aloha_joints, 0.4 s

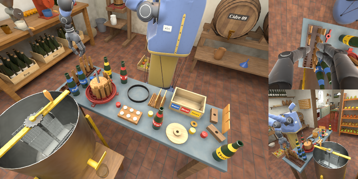R joints 24 126 -43 120 -60 23 24, 368 -745 213, 1 4 -100, 15 99 4, 19, tips 0 -21 177, 15 20 178, -15 20 178. Torso joints 609. Base. Camera 1216 -144 824, -65 -10 -75, -17 99 1
[0.421, 2.198, -0.758, 2.093, -1.052, 0.396, 0.413, 0.12, 0.000, -0.021, 0.177, 0.015, 0.020, 0.178, -0.015, 0.020, 0.178, 0.609, 0.000, 0.000, 0.000]

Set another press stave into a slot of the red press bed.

[0.450, 2.179, -0.840, 2.091, -1.024, 0.344, 0.500, 0.12, 0.000, -0.021, 0.177, 0.015, 0.020, 0.178, -0.015, 0.020, 0.178, 0.610, 0.000, 0.000, 0.000]
